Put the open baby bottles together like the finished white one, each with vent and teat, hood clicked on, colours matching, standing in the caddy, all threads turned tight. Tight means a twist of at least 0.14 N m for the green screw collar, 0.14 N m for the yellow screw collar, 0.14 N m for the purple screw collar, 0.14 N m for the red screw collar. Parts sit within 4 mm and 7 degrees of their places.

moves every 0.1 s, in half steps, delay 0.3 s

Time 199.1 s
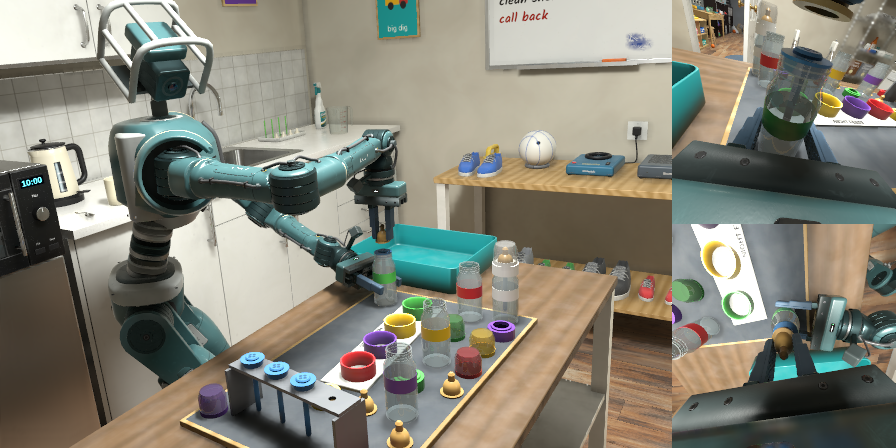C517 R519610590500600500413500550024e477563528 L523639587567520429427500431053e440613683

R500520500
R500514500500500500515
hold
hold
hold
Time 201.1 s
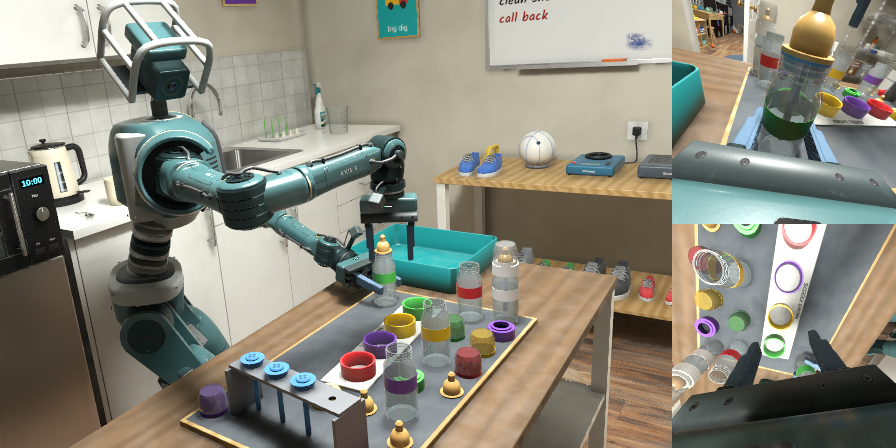C517 R520608541500600500400500505066e453562506 L523639587567520429427500431053e440613683

R504520385499468499500
R501540394497466500500
R501570415499466501500
R502596440500468500500
R504606469499470499500e509510502
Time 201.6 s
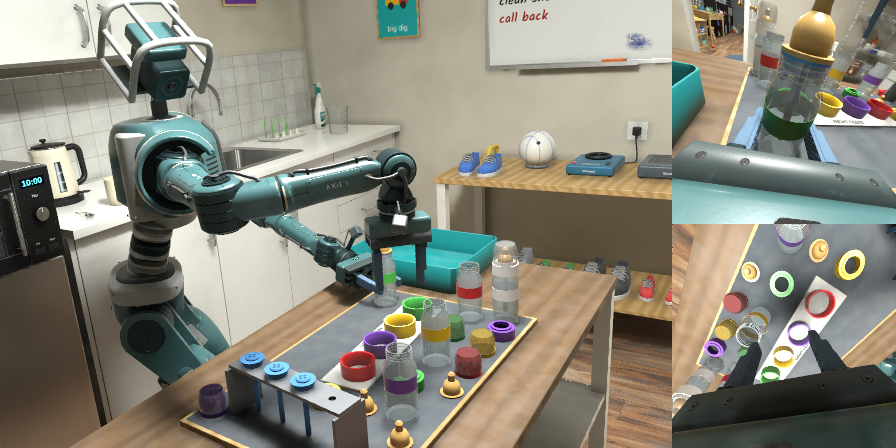C517 R521612506500600500404500472066e447562502 L522639587567520429427500431053e440613683

R501602487499472499500
R501576499499478499500
R499550501500486500500
R501522501
R500506500
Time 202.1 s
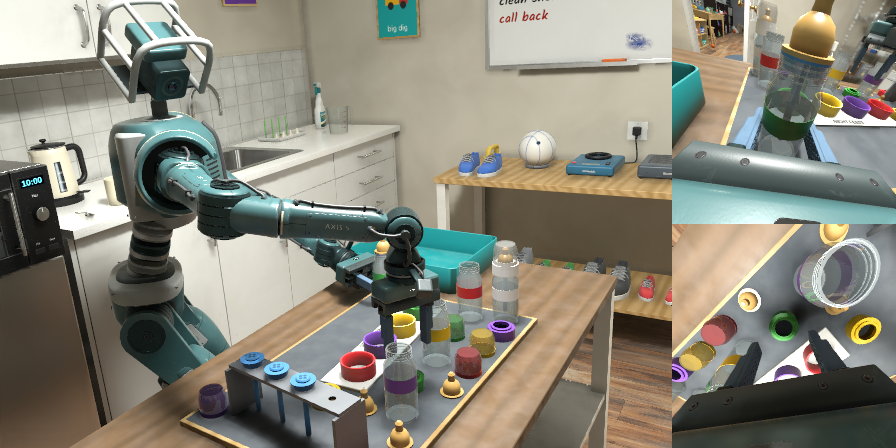C517 R522637497500600500414500448066e449565504 L523639587567520429427500431053e440613683

hold
hold
R499512501
R500528503
R500538503
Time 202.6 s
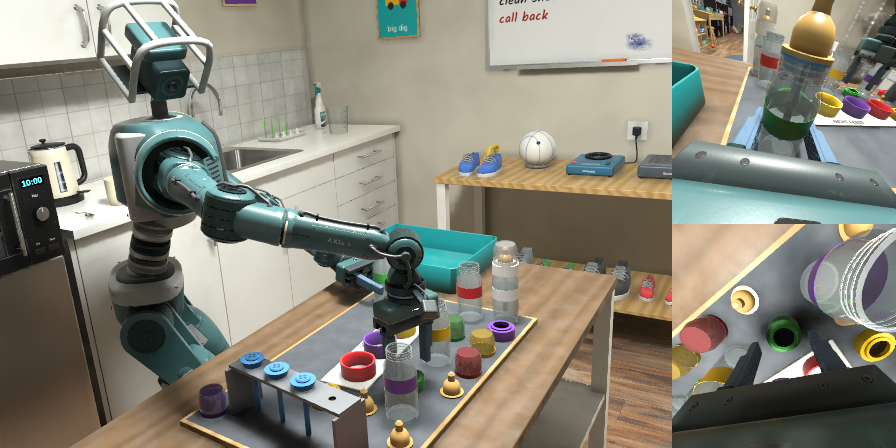C517 R522640497500600500416500446066e449566504 L523639587567520429427500431053e440613683

R501542501
R500530500
R499518499500500500482
hold
R500502500
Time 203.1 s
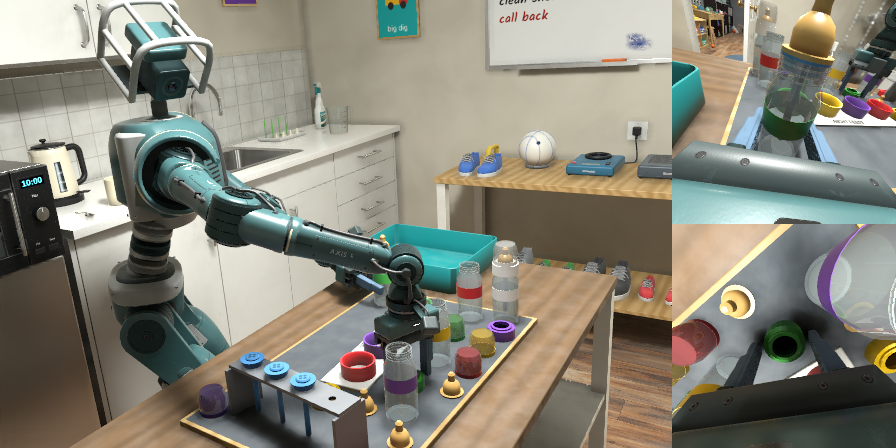C517 R522649498500600500416500446065e451568505 L523639587567520429427500431053e440613683

hold
R500498500500498500500
R500482500500496500494
R500460500500492500500
R500428500500480500500
R500400503500470500500
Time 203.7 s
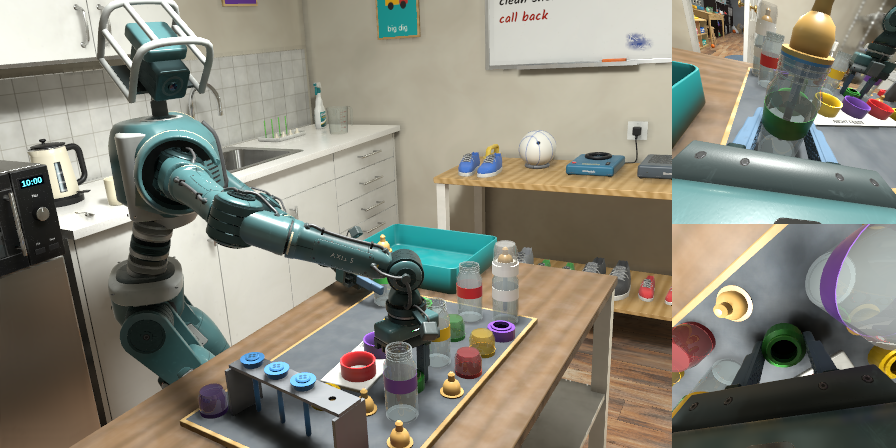C517 R521649498500600500416500445053e451568505 L523639587567520429427500431053e440613683

R501388511500464500500
R500390527500462500500
R498414560501462501500
R497442594501462501500
R496462615500462500500
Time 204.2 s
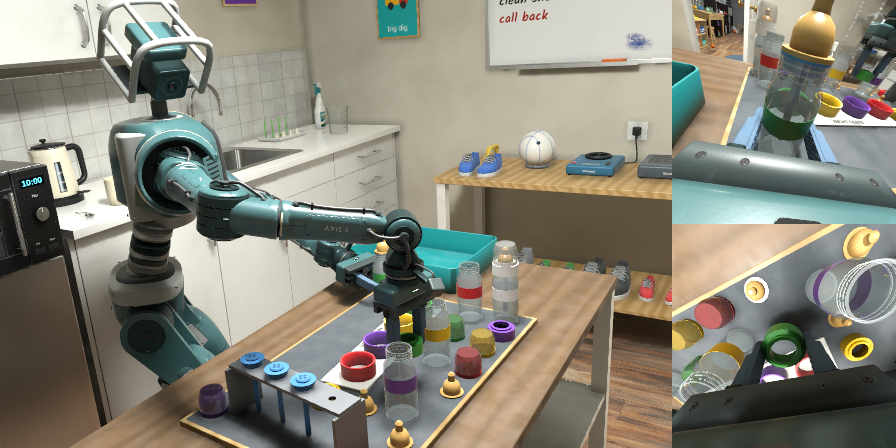C517 R522626499501600500432500427053e446563502 L523639587567520429427500431053e440613683

R498470622500460500500e522494509
R497474623501460501500e532494515
R497474623501460501500e538496518
R497474623501460501500e544498526
R497472623501460501500e551498533
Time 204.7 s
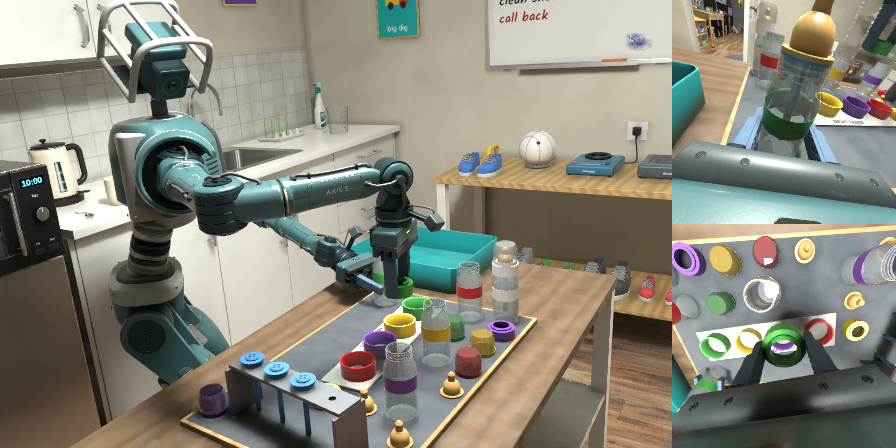C517 R520611530500600499466500406053e450561504 L523639587568520429427500431053e440613683

R497472623500460500500e556496539
R496472625500460500500e559496545
R496472625501462501500e561494555
R495476622501462501500e562492563
R496488609500464500500e554492562
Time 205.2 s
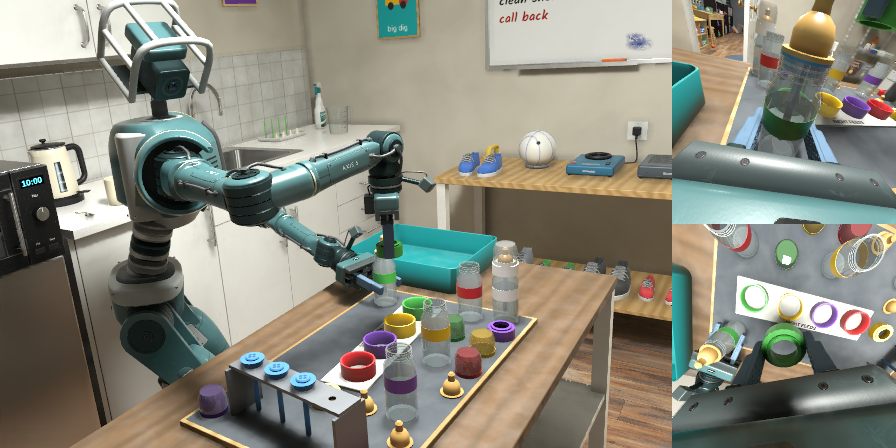C517 R519605560500600499500499400053e464560514 L523639587567520429427500431053e440613683

R497502594500468500500
R499518561503476500500
R500530527503484500500
R500524506
R500508500500498500500
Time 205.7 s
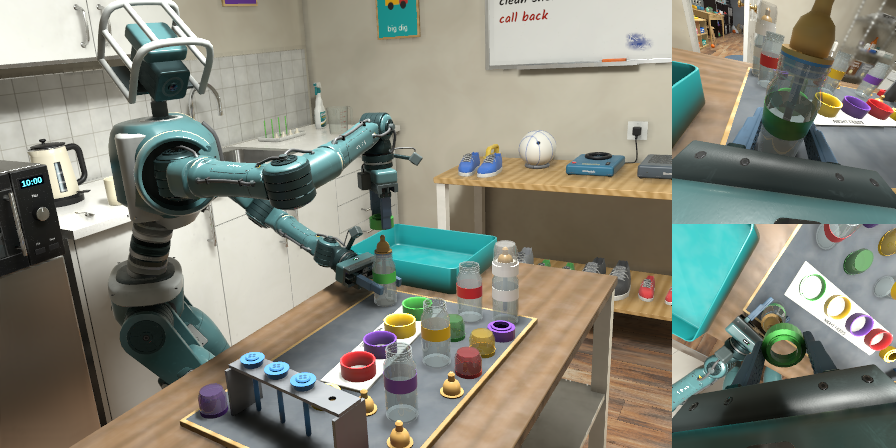C517 R518601589500600499532499405053e477560528 L523639587567520429427500431053e440613683

hold
hold
R503516497
R504532496
R503548497
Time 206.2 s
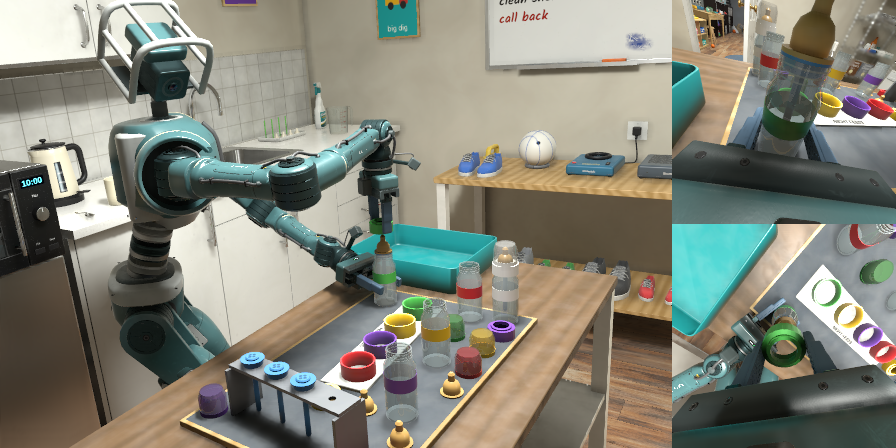C517 R518605590500600500537500407053e477561529 L523639587567520429427500431053e440613683

R501554499
R500546500
R500532500
R500524500
R499518499500504500500
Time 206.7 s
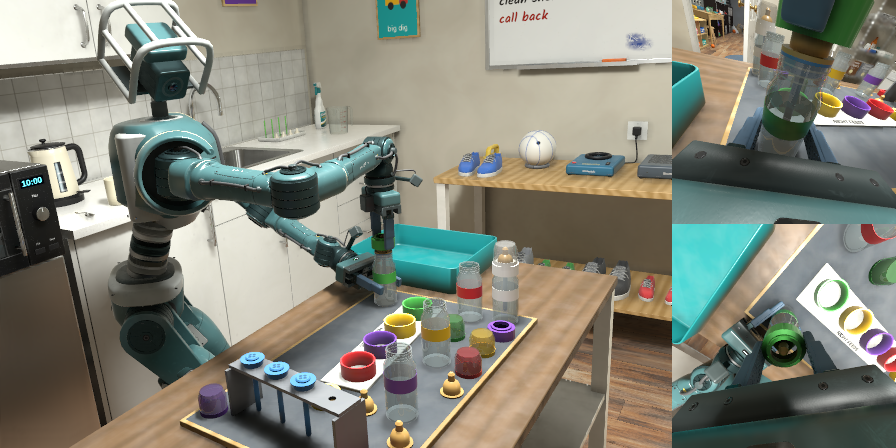C517 R518616590500600500537500407053e477565528 L523639587567520429427500431053e440613683

R500510500499524499500
R500504500500550497500
R500504500501578499500e500498500
R500504500501602499500
R500504500500610500500
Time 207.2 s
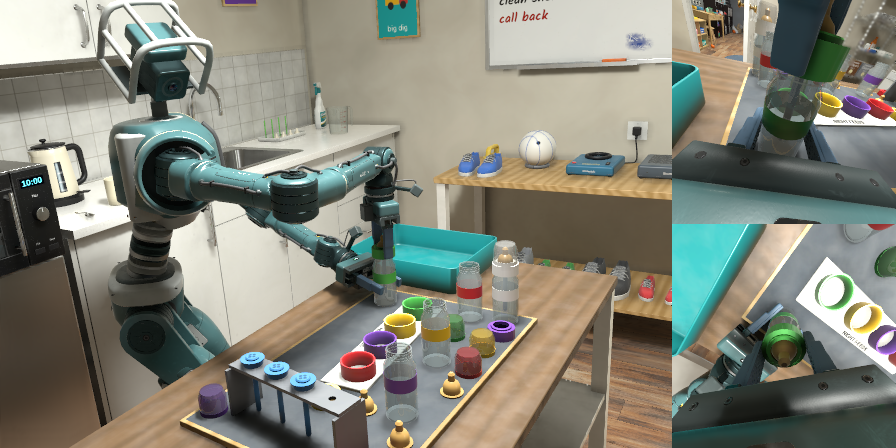C517 R518620590500600500512500401053e476567528 L523640587567519429427500431053e440614683

R500504500501612499500
R501504501501614499500
R500504503501612499500e500500500
R500504503501612499500
R500504503503612497500
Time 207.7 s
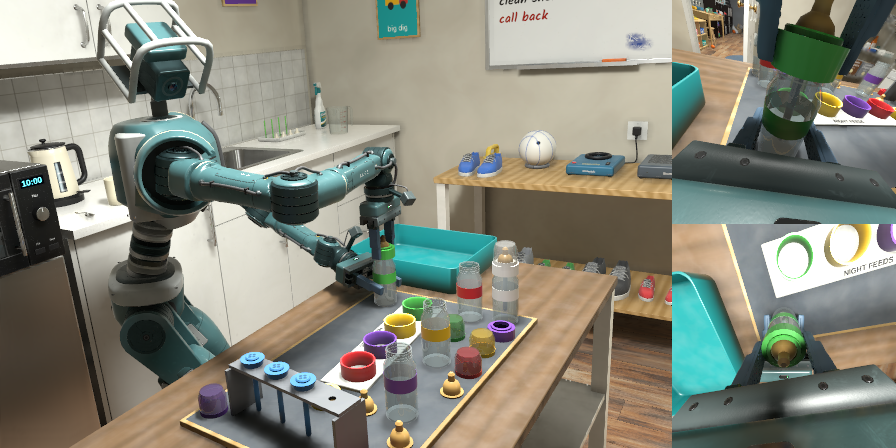C517 R518620590500600499429499430053e476568528 L523640587567520429427501431053e440613683

R501504501503612497500
R501504501503614497500e499504499
R501504501501612496500
R501504501500612497500
R501504499500614497500e500500500
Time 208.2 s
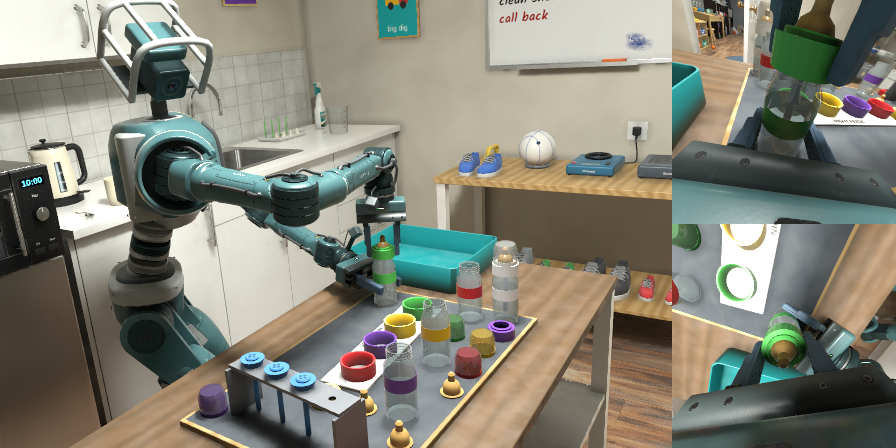C517 R518620590499600499403499525053e476568528 L523640587568519429427501431053e440614683

R501504499500614497500
R501504499500612497500
R500504500500612497500
R500504500500614497500
R501504501499614499500e500500500
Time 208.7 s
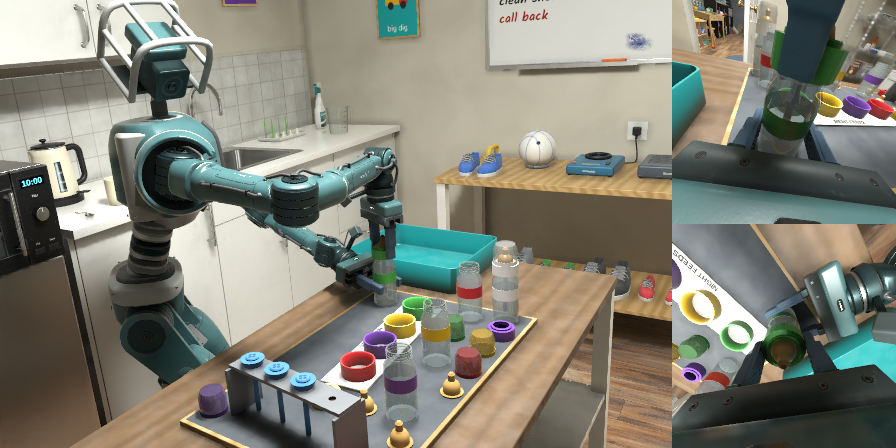C517 R518620590500600500472500596053e476569528 L523640587568519429428500431053e440613683

R503506500500612500500
R500506500501612499500
R500506500500614497500
R500506500500610497500
R501506501501592499500e500500500
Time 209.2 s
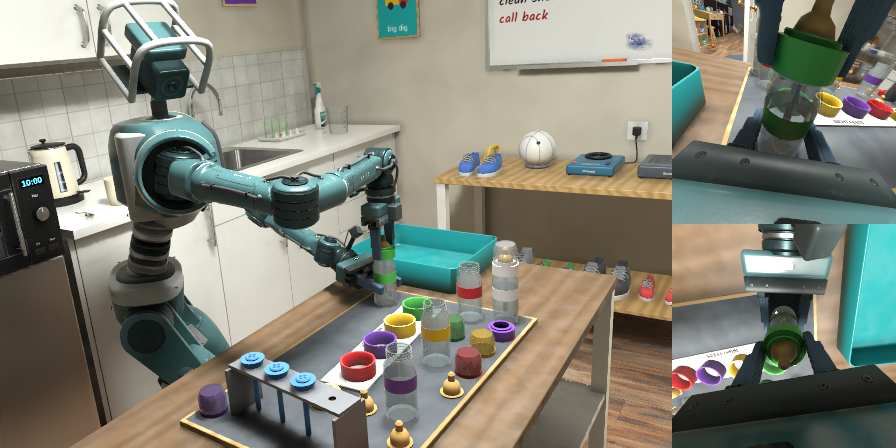C517 R518621590500600500568500573053e476570529 L523640587567520429427500431053e440613683

R501506501501566499510
R501504501501538499500
hold
R500498500
R500500500500500500500
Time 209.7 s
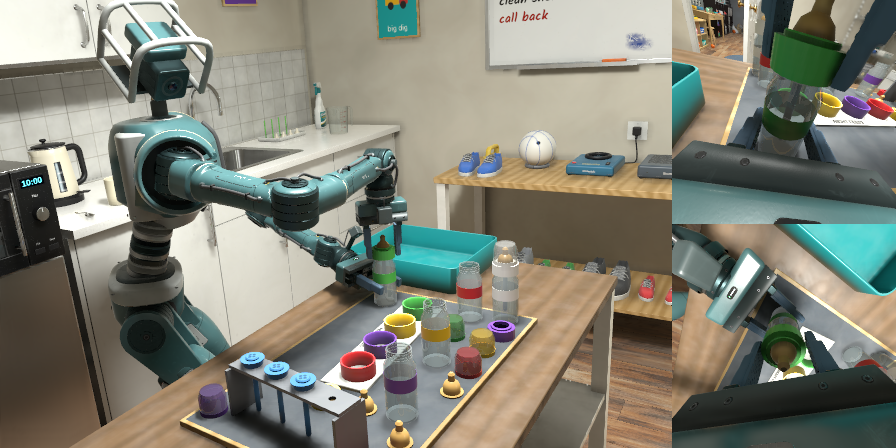C517 R518621590500600500599500510063e476571529 L522639587567519429427500431053e440613683

hold
R500500500
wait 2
R500500500500476500500
R500500500500448500500
R500500500500420500500
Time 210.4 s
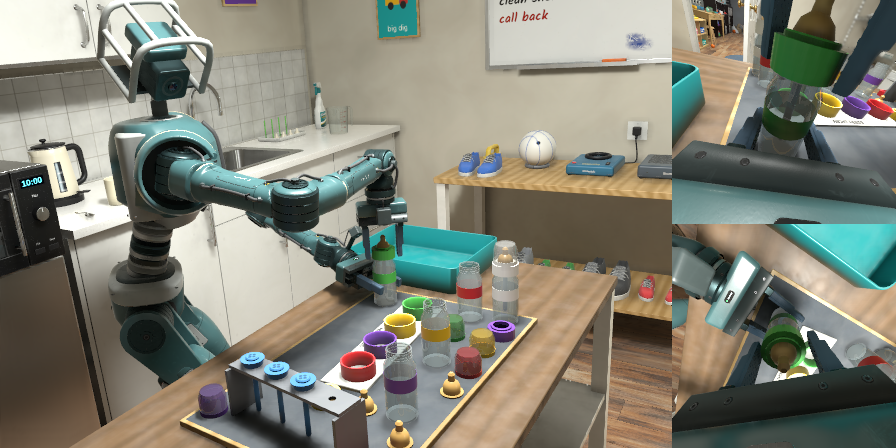C517 R518621590500600500600500509063e476571529 L523639587567520429427500431053e440613683

R500500500500400500500
R500500500499390501500
R500500500499388501500e503492503
R500498500499388501500
R500498500501390501500
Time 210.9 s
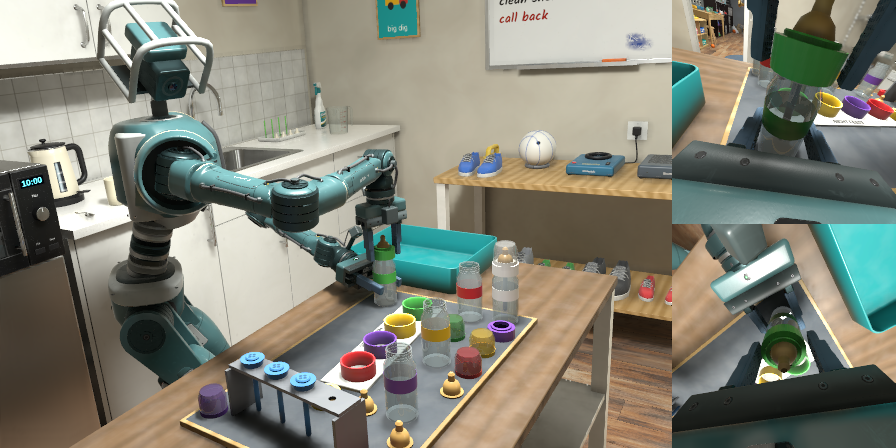C517 R518621590500600500566500575063e476571529 L523640587567520429427500431053e440613683

R500500500501390501500
R500502500499388501500e501494501
R500502500499388501500
R500500500500388500500
R499500499500390500500
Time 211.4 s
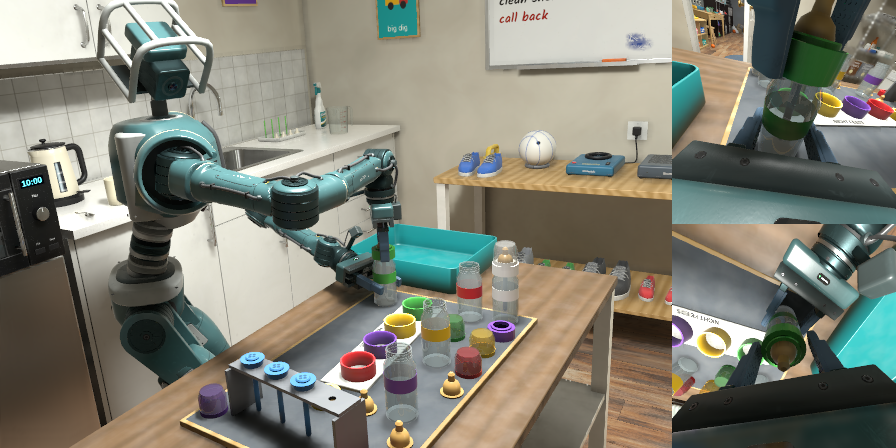C517 R519621590500600500479500598063e476569528 L523640587567520429427500431053e440613683

R499500499499390501500
R500500500499390501500e501488499
R500500500499388501500
R500498500500388500500
R500498500501390501500
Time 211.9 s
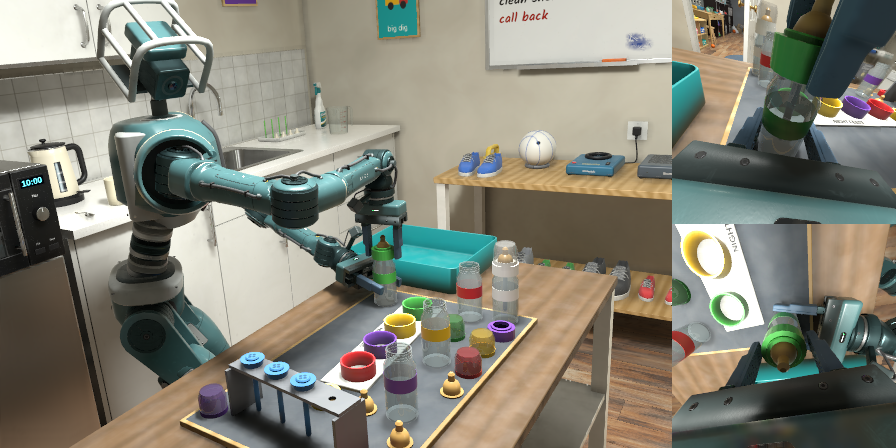C517 R518621590500600500402500522063e476568528 L523640587567520429427500431053e440613683

R500500500499390501500
R500500500499390501500
R500500500500388500500
R501500499501388501500e500494500
R500500500499388501500
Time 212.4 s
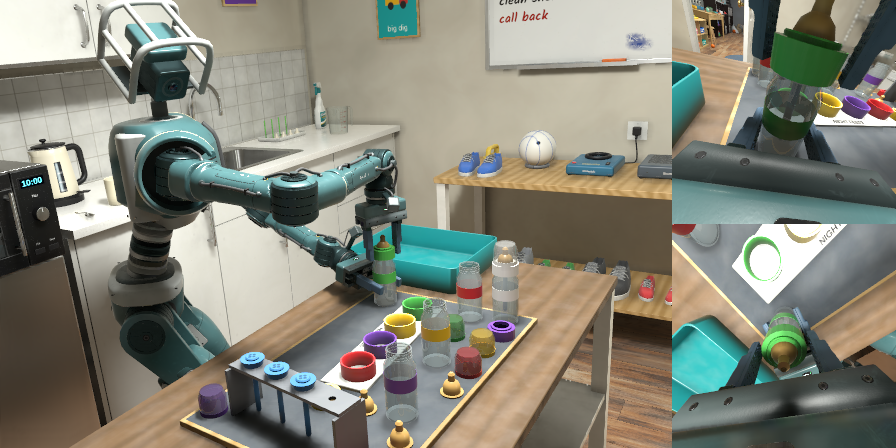C517 R518621590500600499424500435063e476568528 L523639587567520429427500431053e440613683

R500500500500392500500
R500502500500410500500
R500500500500434500485
R500500500500464500500
R500500500
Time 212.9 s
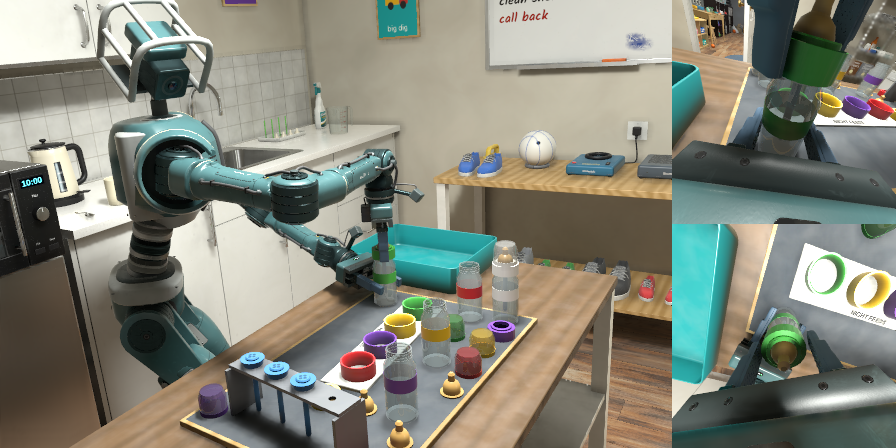C517 R518621590500600500515500401063e476567528 L523640587567520429427500431053e440613683

hold
hold
R500500500500500500493
R500500500500500500504
hold
hold
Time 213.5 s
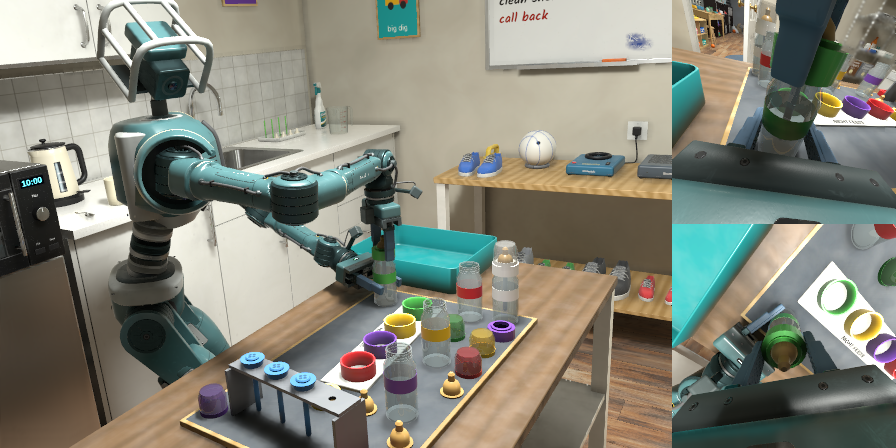C517 R518621590500600500537500407053e476567528 L523640587567520429427500431053e440613683

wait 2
R500500500500524500500e503492503
R500502500500554500500
R500502500500584500500
R500502500500604500500
R500502500501614499500
R499502501501616499500e500500500
R499502501501616499500
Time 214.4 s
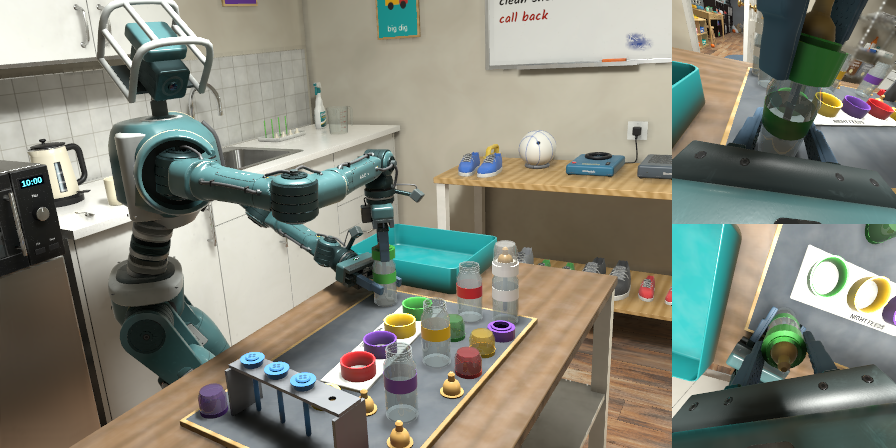C517 R518621590500600500481500402053e476567528 L523640587567520429427500431053e440613683

R500502503501616499500
R501502501501616499500
R501502501503616497500
R501502501503618497500e499502499
R500502500503618497500
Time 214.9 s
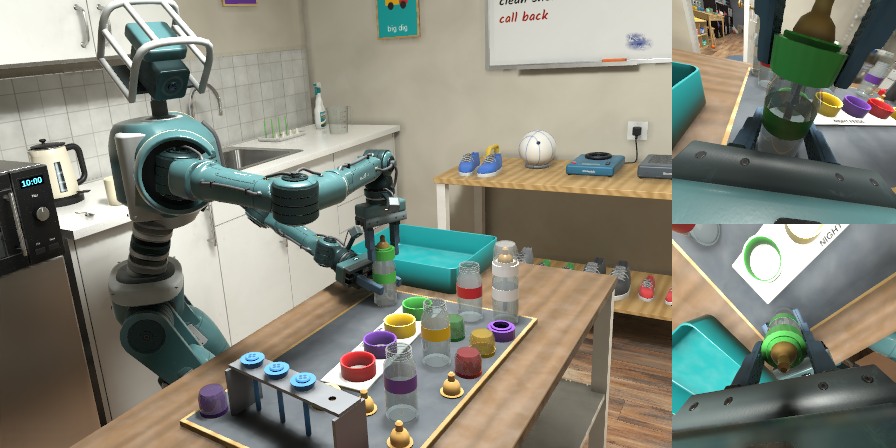C517 R518622590500600499402499480053e476568529 L523640587568520429427500431053e440613683

R500502500500616497500
R501502501500616497500e500502500
R501502501500616497500
R501502501500616497500
R501502499500616497500
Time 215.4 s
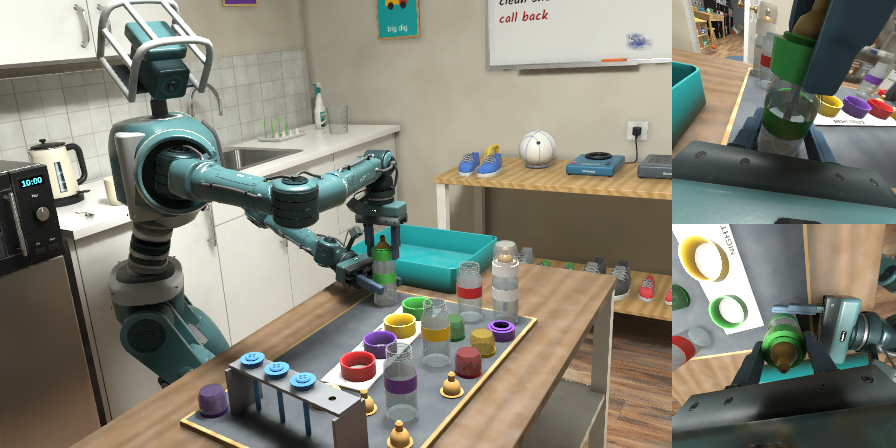C517 R518622590500600499429500570053e476569529 L523640587568519429428500431053e440614683

R501502499500616497500e500500500
R501502501500618497500
R501502501500614497500
R501502501500600497500
R500502500501582499500e500500500
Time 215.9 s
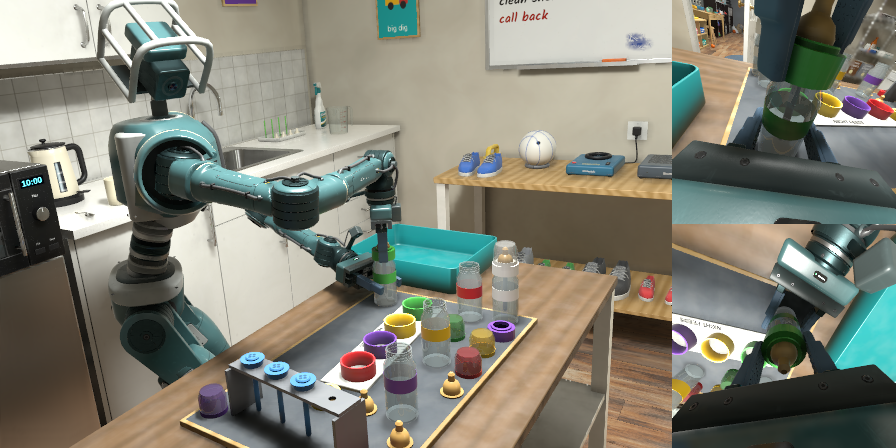C517 R518622590500600499529501596053e476570529 L523640587567519429427500431053e440613683

R501502499501564499500
R503502500501548499500
R501502501500534497500
R501502501500522497500
R500500500500498500500 L500500500500500500500
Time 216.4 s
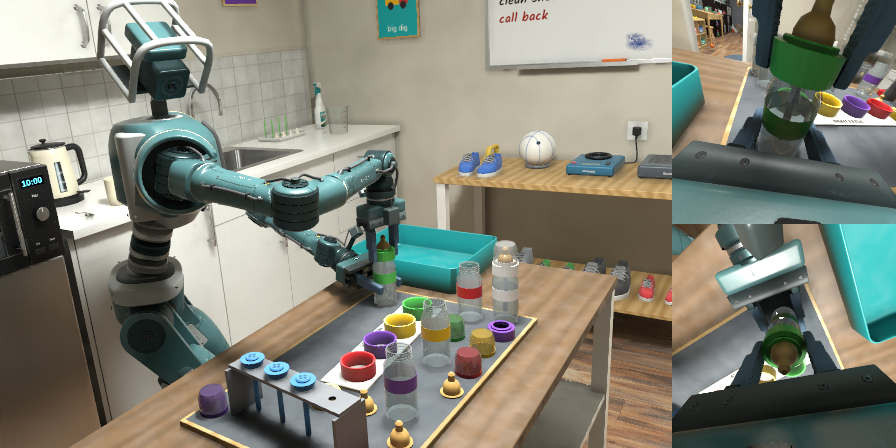C517 R518622590499600500584501554053e476571529 L523640587567520428427500432053e441613683

hold
hold
hold
hold
R500500500500498500510
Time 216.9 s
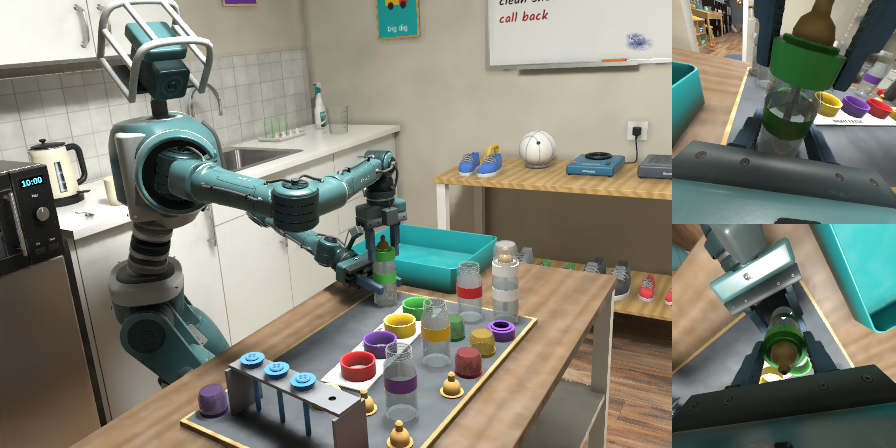C517 R518622590500600499586501551053e476571529 L523640587567520428427500432053e440613683

R500500500500498500509
hold
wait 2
R500488500500502500500
R501474499
R509454487500504500500
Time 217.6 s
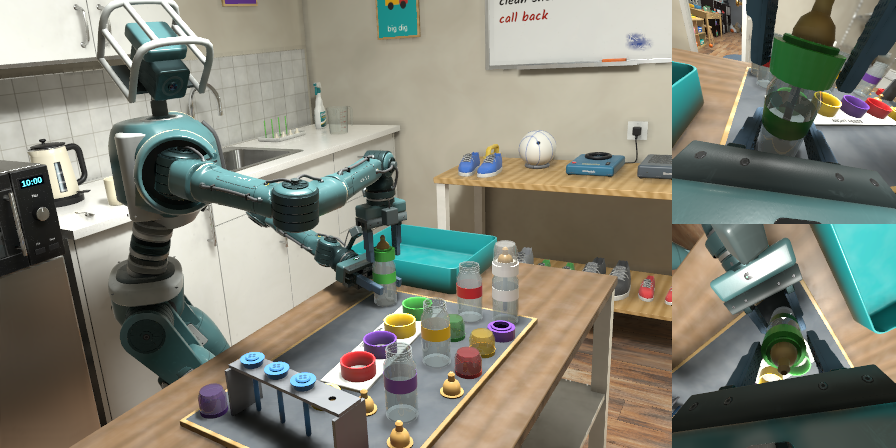C517 R518622590500600499586501551062e476571529 L522640587567520428427500432053e441613683

R520444469500508500500
R535456443500510500500
R551482419501512501500
R559506408501514501500
R560520406500514500500
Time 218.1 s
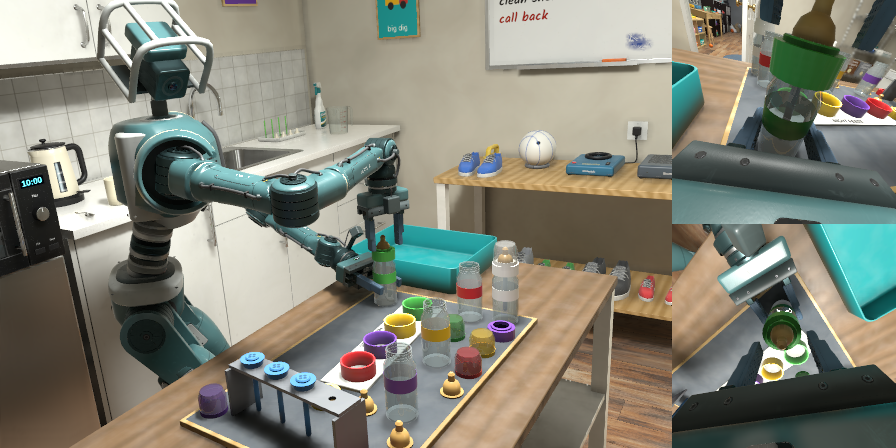C517 R522612585500600499588500547062e475567527 L523640587567520428427500432053e441613683

R559528408499512499500e495498493
R559532408499512499500e499500499
R557540412500514500500e508504509
R553554416500514500500
R543568434499512499500
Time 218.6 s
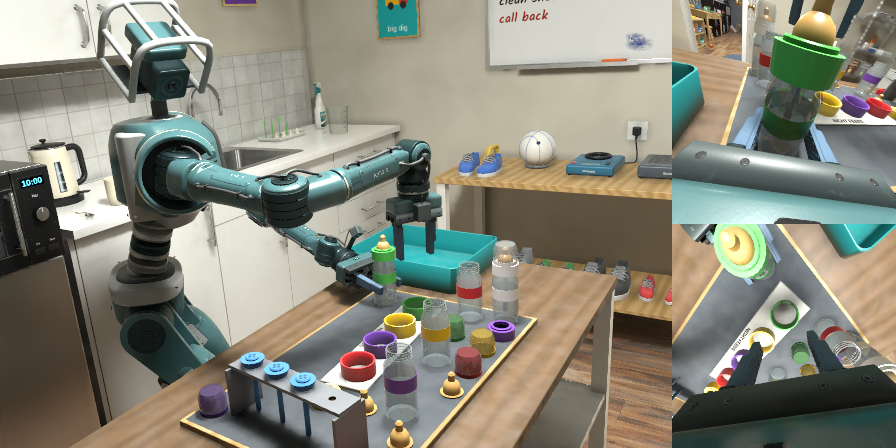C517 R537615561499600500593501536062e473567524 L523640587567520428427500432053e440613683

R530580452499510499500
R517570472499508499500
R507550490499506499500
R503526500
hold
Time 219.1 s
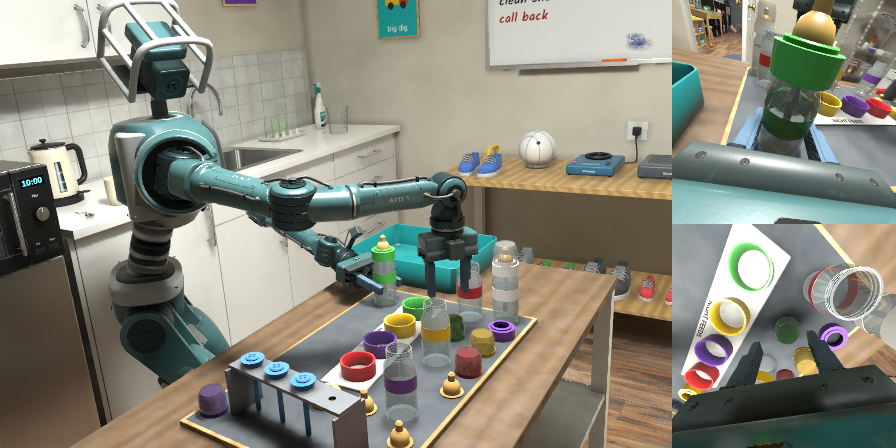C517 R549633542499600500597501525062e476572529 L523640587567520428427500432053e441613683

hold
hold
R499514499
R498532496501500499500
R500548497
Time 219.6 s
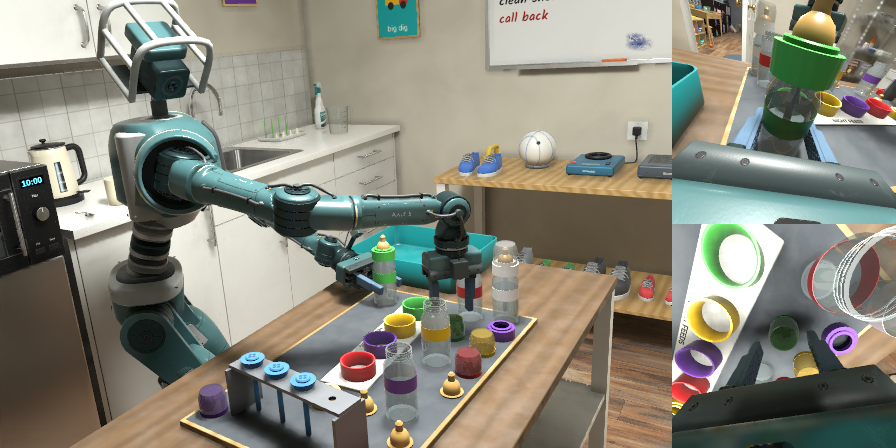C517 R550636542500600500597500524062e476574530 L523640587567520428427500432053e440613683

R500552500
R499538501
R500522500500500500480
hold
hold
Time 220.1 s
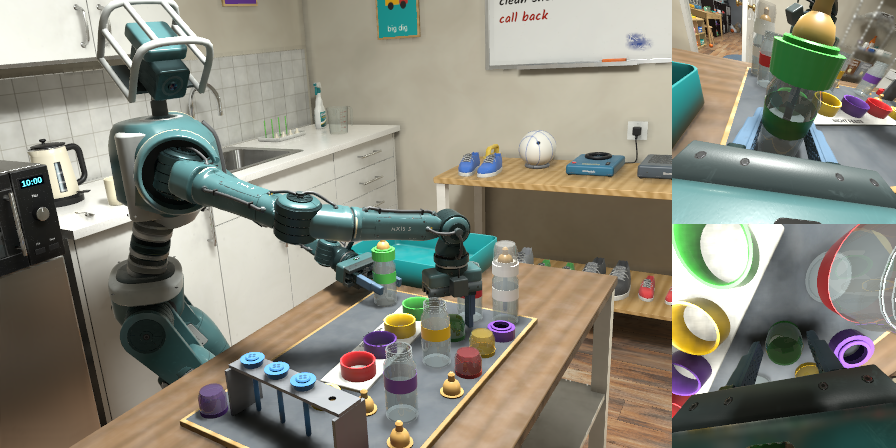C517 R549647542500600500597500524062e476578531 L523640587567520428427500432053e441613683

R500500500
hold
hold
R500498500500500500495
R500482500
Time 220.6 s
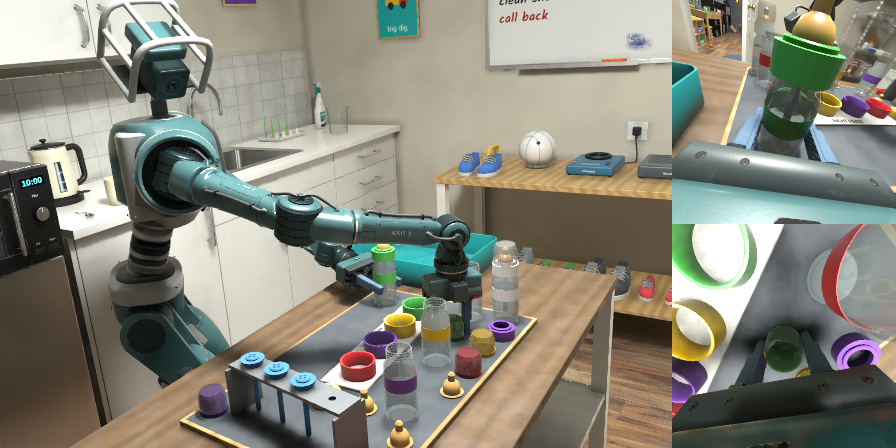C517 R549648542500600500597500524046e476579532 L523640587567520428427500432053e440613683

R500460500
R497426503500496500500
R495400509500494500500e494454476
R486388525500494500500
R475390542500492500500
R462404563499492501500
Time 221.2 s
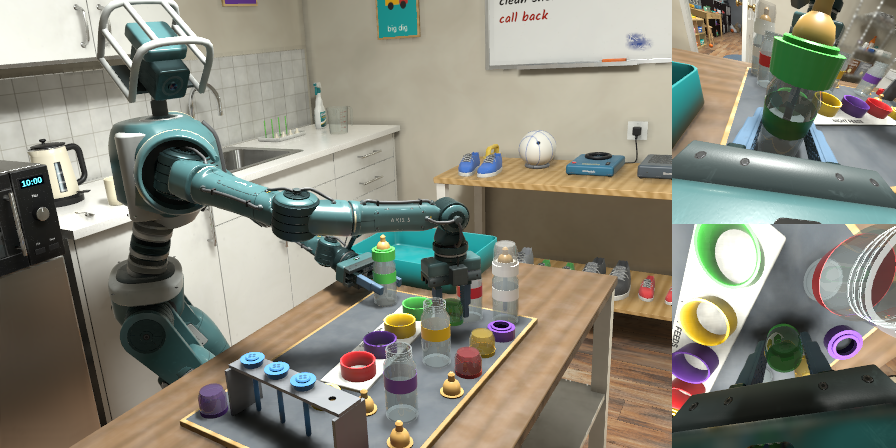C517 R549634542501600500597499526046e475573528 L523640587567520428427500432053e441613683

R451420579500492503500
R443438591501492501500
R440450597501494501500
R439456601501494501500e509488511
R438462603500492500500e515482516
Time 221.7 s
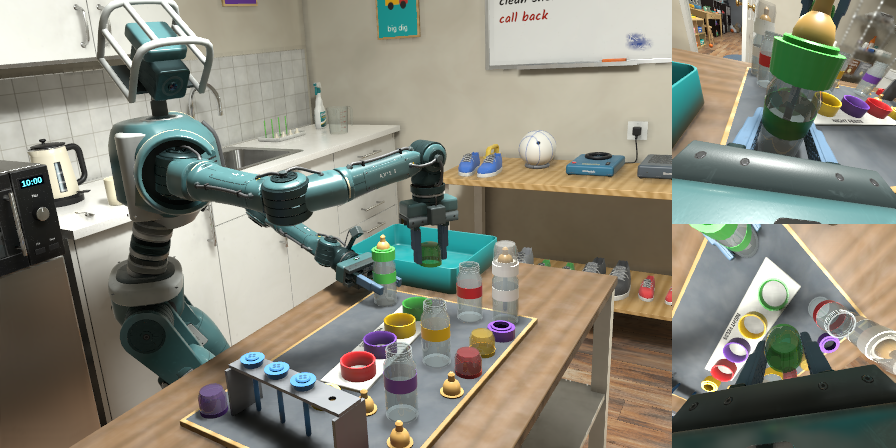C517 R538609560501600500594499533046e473565523 L523640587567520428427500432053e441613683

R438474600500492500500e518490524
R444488589501494501500
R462506563501496501500
R479522532501496501500
R493518510
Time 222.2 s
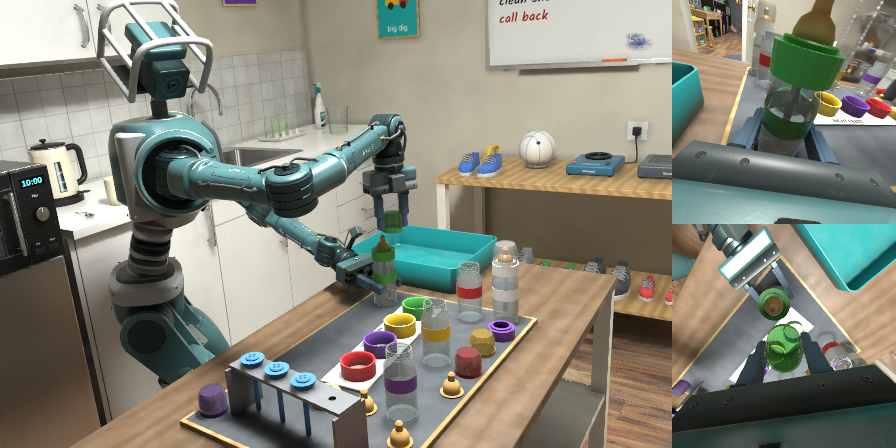C517 R521601586501600500592499539046e476563528 L523639587567520428427500432053e440612683

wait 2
R501500501
R500502500
R500512500
R501524499
R501538499
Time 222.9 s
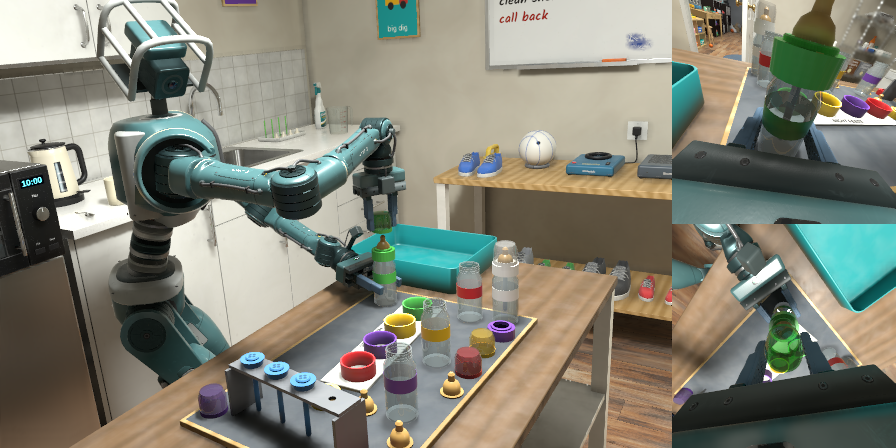C517 R518604590500600501592499540046e477565529 L523640587567520428427500432053e440613683

R500544500
R499538499
R500526500
R501520499
R500522500
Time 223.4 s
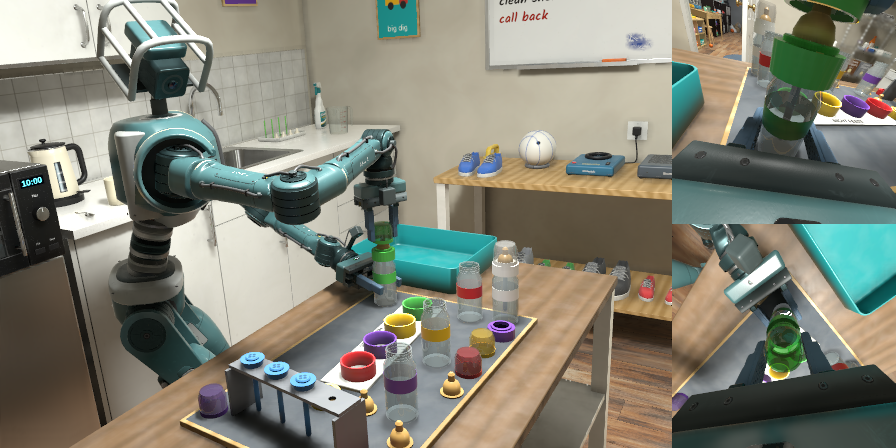C517 R518612590500600501592500540047e476568528 L523640587567520428427500432053e440613683

R500528500
R500536500499500501500
R501536499
R501532499
R503510500500500500490
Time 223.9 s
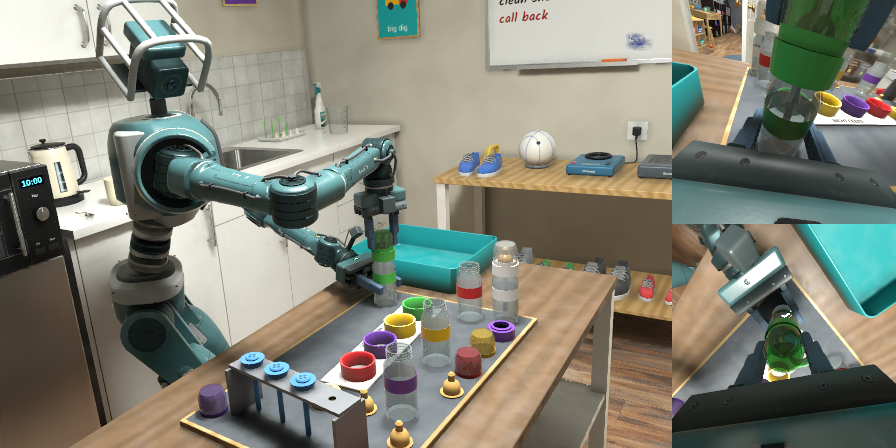C517 R518615590501600501592499540048e476569528 L522640587567520428427500432053e440613682

R501494501
R501490501
hold
hold
hold
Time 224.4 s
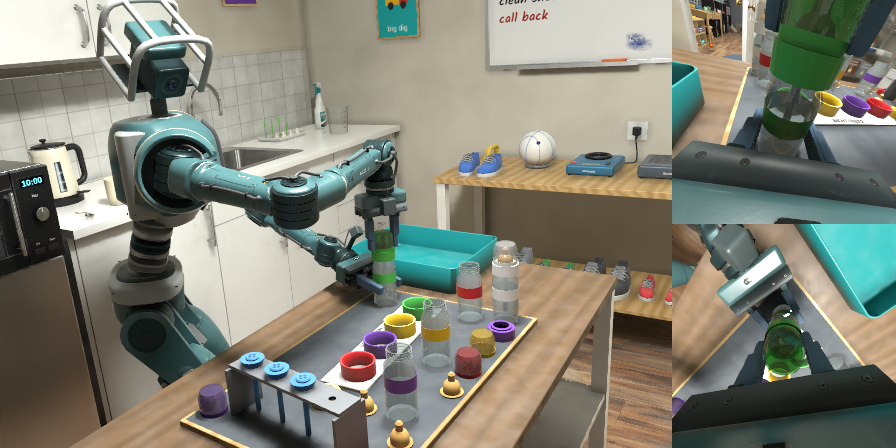C517 R519616590500600500592500540048e476569529 L523639587567520428427500432053e440613683

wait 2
L500500500500500500500
hold
R500496500
hold
L499504499500500500510
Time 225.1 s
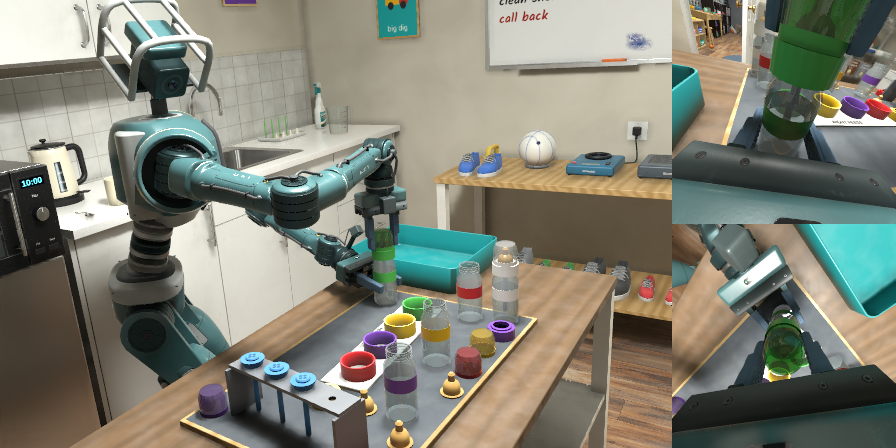C517 R519615590500600500592500540048e476569529 L523639587567519428427500432053e440612683

L500504500500500500508
hold
hold
L499500499500500500519
R500488500
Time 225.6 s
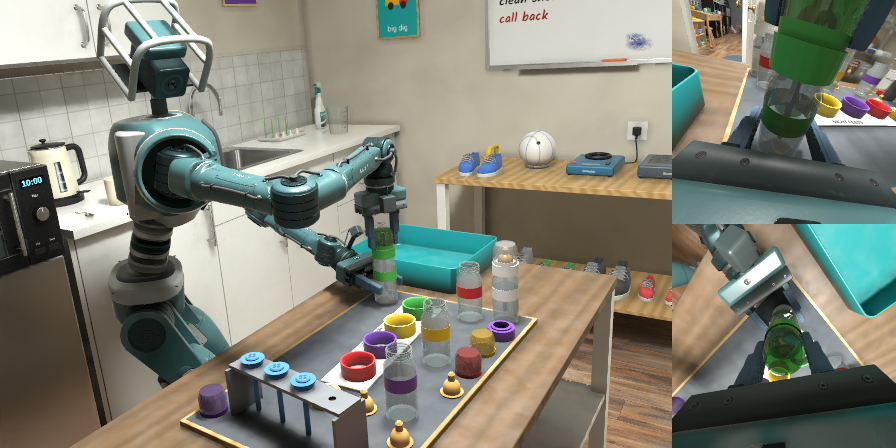C517 R519614590500600500591500540048e476569529 L523639587567519428427500432061e440613683

R500470500
R500440500
R500410500
R505402491e509454508
R516418476e501442499 Le499502499
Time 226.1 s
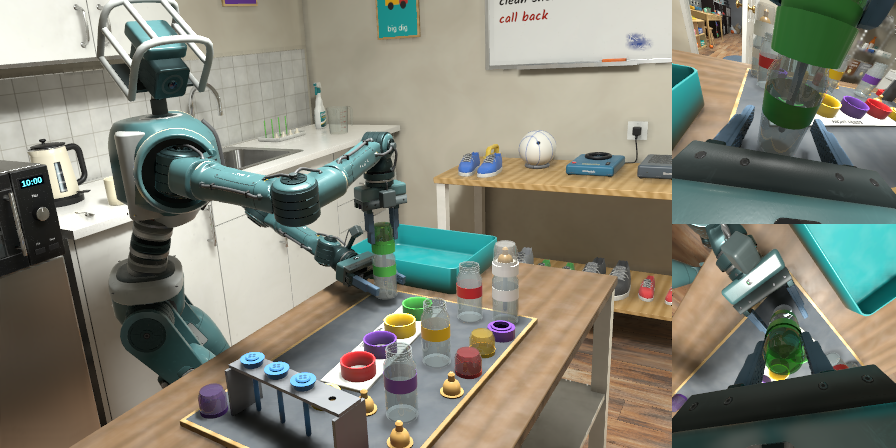C517 R519608590500600500592500540048e477567529 L523639587567519428427500432080e440613683

R535454448e489450485
R555490423e485478478 L501500501
R560524415e486502482 Le503496503
R556546419499500501500
R539550441
